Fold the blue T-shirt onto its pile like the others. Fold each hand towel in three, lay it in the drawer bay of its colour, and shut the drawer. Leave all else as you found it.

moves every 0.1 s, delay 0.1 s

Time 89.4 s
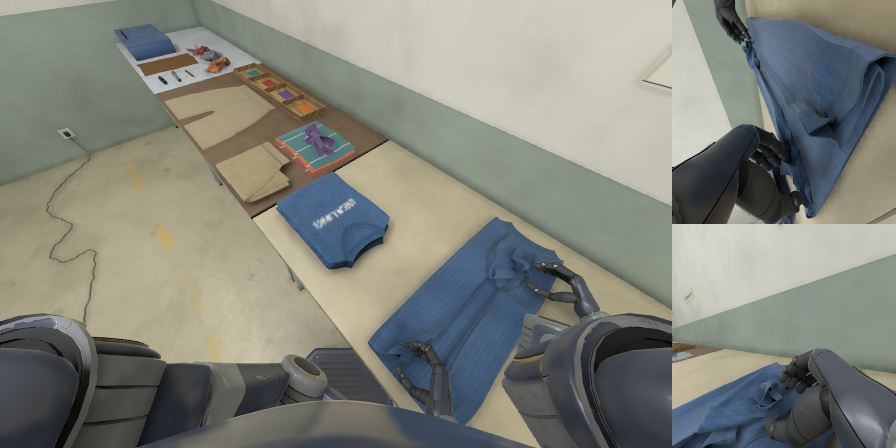C555 R647659315445553564547457577048t515516624i521578625m504578625r487578622l473581609e595615265 L542660262447557562424499436042t515482624i521425625m504425625r487424621l472423609e479625249 E500554

R514480479496500497500 L506482491495502497500
R508481485493500494500 L501483498490503494500
R504482487492500492500 L498484502488504493500
R502483487492499492500 L498485504488504493500
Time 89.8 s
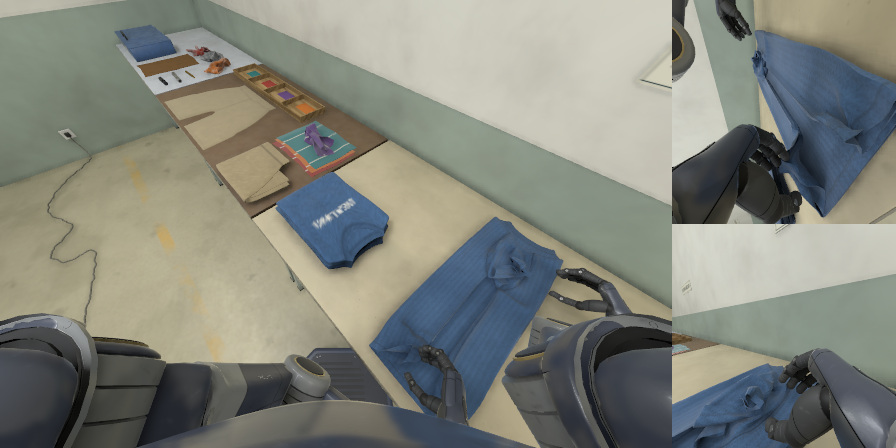C555 R653651307449562560545460580048t515516624i521578625m504578625r487578622l473581609e597614264 L544653259452566558421497438042t515482624i521425625m504425625r487424621l472423609e480625249 E500554

R502485486492499493500 L499485505488504493500
R500486486492500493500e496502506 L500486505488504494500
R497486486492500493500 L500487506488504494500
R495486487492500493500 L499487507488504493500
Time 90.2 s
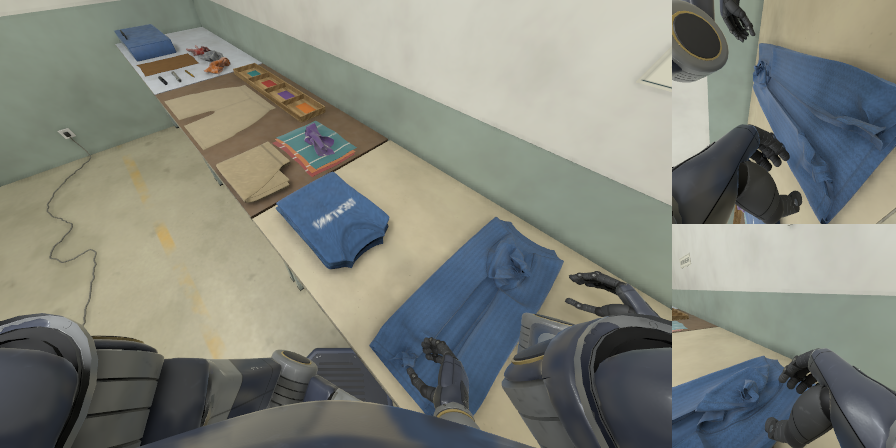C555 R654645300457574551540465585048t515516624i521578625m504578625r487578622l473581609e595615266 L545647261463581546417494445042t515482624i521425625m504425625r487424621l472423609e474627252 E500554

R493487487491500493500 L498488508488504493500
R491488487491500492500 L499490510488504493500
R489489487492500492500 L498491512488504493500
R488491487493499493500 L497491513488504493500
